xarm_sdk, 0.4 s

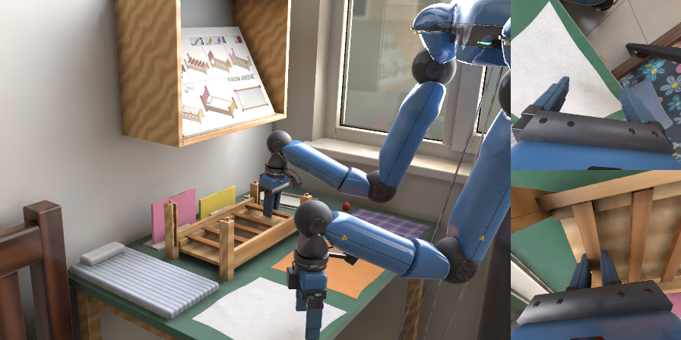R 488 -356 798, 8 -7 -99, 66 75 0, 21. L 486 219 786, 0 0 -100, 0 100 0, 94. Base. Camera 706 1154 1399, -11 -95 -29, -99 10 2
right.set_servo_cartesian([487.6, -356.3, 798.3, -180.0, 5.9, 138.6])
right.set_gripper_position(194)
left.set_servo_cartesian([486.2, 218.7, 785.8, 180.0, 0.0, -180.0])
left.set_gripper_position(850)
base.move(0.0, 0.0, 0.0)

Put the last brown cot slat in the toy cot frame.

right.set_servo_cartesian([487.9, -356.4, 789.9, -180.0, 6.0, 138.6])
right.set_gripper_position(170)
